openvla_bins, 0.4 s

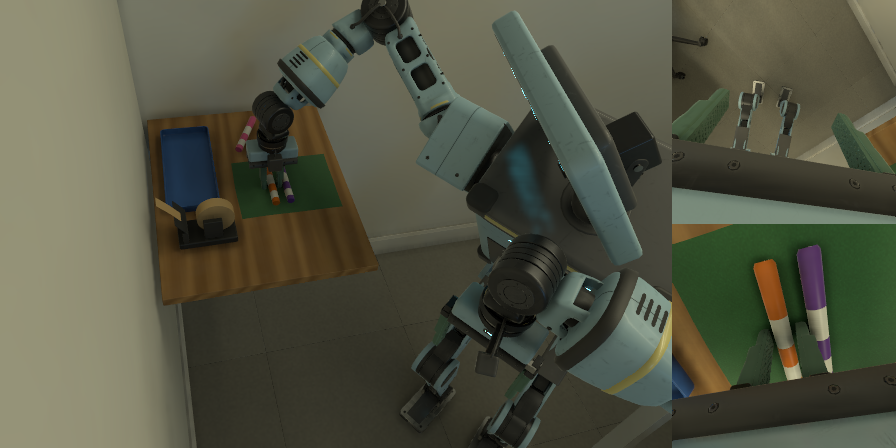R -156 -100 1344, -10 66 74, 96 -13 25, 26. L 197 194 787, -10 66 74, -76 -53 37, 110. Base. Camera 963, 10 -66 -74

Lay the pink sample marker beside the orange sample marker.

129 122 122 128 128 128 55 128 128 128 128 128 128 255 128 128 128
